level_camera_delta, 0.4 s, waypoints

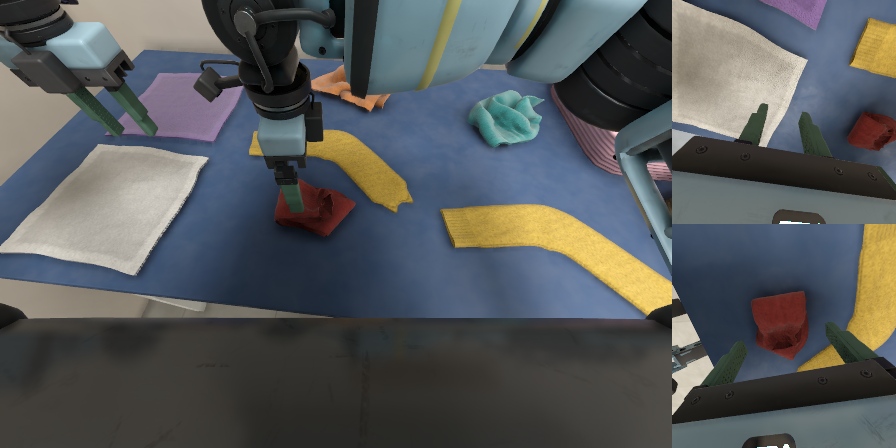R -61 278 245, 0 100 0, -4 0 100, 110. L -321 233 303, 0 100 0, 100 0 0, 44. Base. Head 0 61. Camera 375, 0 88 48, 100 0 0

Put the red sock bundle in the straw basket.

R499558493500502501500 L501500500500500500500 B500500500
